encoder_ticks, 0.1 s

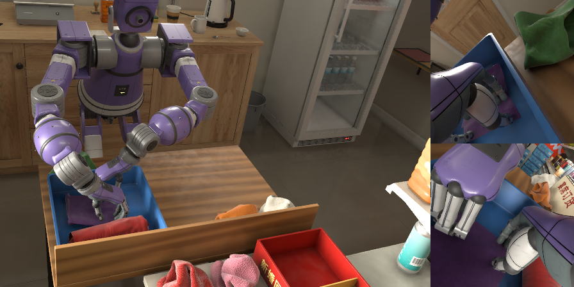R joints 114 26 -90 38 125 -76 -85, 641 -170 20, 0 0 -100, 1 100 0, 26, tips 15 26 124, 21 67 125, 4 67 126, -13 68 122. L joints 111 6 -89 69 95 -51 -34, 542 -155 20, 9 0 -100, 1 100 0, 26, tips 15 -26 125, 21 -67 125, 4 -67 125, -13 -68 122. Torso joints 340. Base. Camera 1634 -404 927, -75 41 -52, 39 91 16
3339,2347,1029,2479,3475,1186,1076,26,15,26,124,21,67,125,4,67,126,-13,68,122,3312,2113,1033,2836,3130,1467,1660,26,15,-26,125,21,-67,125,4,-67,125,-13,-68,122,340,0,0,2048

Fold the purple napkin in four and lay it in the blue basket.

3337,2346,1029,2477,3474,1187,1075,26,15,25,124,21,67,125,4,67,126,-12,68,122,3311,2112,1032,2833,3129,1467,1658,26,15,-26,125,21,-67,125,4,-67,125,-13,-68,122,340,0,0,2048
